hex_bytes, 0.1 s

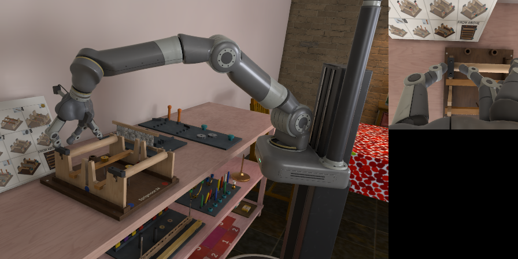R -391 374 948, -37 91 20, 52 2 86, 26, tips 0 -26 176, 30 124 157, 0 24 178, -30 121 160. Base. Camera 543, 3 30 95, 100 -9 0

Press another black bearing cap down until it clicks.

7F185781D800800800D3B800800800800800800800800800800800800800800800
